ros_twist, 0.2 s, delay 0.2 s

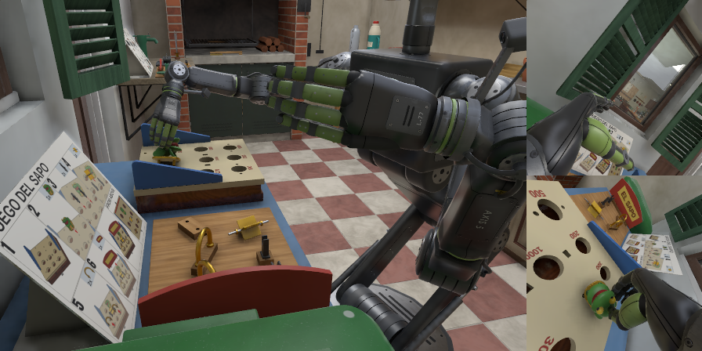R 519 -456 133, 32 -9 -94, 26 97 -1, 15, tips 12 34 122, 20 63 125, 4 65 125, -12 62 122, -28 64 109. L 491 267 430, 19 -98 -5, -94 -17 -29, 96, tips 15 12 123, 21 -106 124, 4 -106 125, -13 -107 122, -28 -104 102. Base. Camera 756 637 518, -43 -80 -41, -89 47 1

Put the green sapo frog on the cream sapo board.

right_twist: {linear: {x: -0.002, y: -0.008, z: 0.044}, angular: {x: 0.02, y: -0.03, z: -0.02}}
right_gripper: {position: 0.028}
right_thumb: {thumb_x: -0.004, thumb_y: -0.022, thumb_z: 0.006}
right_index: {index_x: 0.002, index_y: 0.025, index_z: 0.004}
right_middle: {middle_x: 0.000, middle_y: 0.018, middle_z: 0.002}
right_ring: {ring_x: 0.000, ring_y: 0.026, ring_z: 0.000}
right_little: {little_x: 0.000, little_y: 0.029, little_z: 0.000}
left_twist: {linear: {x: 0.004, y: -0.005, z: -0.001}, angular: {x: 0.00, y: 0.00, z: 0.00}}
left_gripper: {position: 0.096}
left_thumb: {thumb_x: 0.000, thumb_y: 0.000, thumb_z: 0.000}
left_index: {index_x: 0.000, index_y: 0.000, index_z: 0.000}
left_middle: {middle_x: 0.000, middle_y: 0.000, middle_z: 0.000}
left_ring: {ring_x: 0.000, ring_y: 0.000, ring_z: 0.000}
left_little: {little_x: 0.000, little_y: 0.000, little_z: 0.000}
cmd_vel: {linear: {x: 0.000, y: 0.000}, angular: {z: 0.00}}
